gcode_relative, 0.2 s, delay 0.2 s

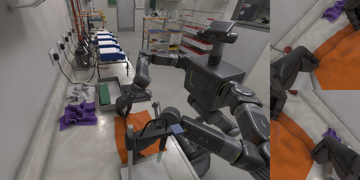R 590 68 25, 3 1 -100, 98 21 3, 0, tips 15 36 125, 21 49 125, 4 48 125, -12 47 122, -28 49 109. L 579 273 25, 2 -1 -100, -100 10 -3, 0, tips 15 -39 125, 22 -51 126, 4 -50 125, -13 -47 122, -28 -49 110. Base. Camera 674 561 547, -23 -79 -57, -96 26 2

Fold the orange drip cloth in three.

T1 G91 G1 X-9.2 Y-1.1 Z9.7 A0.1 B-0.2 C-0.2 S0.0
T2 G91 G1 X-8.7 Y-0.7 Z10.6 A0.1 B-0.5 C0.0 S0.0
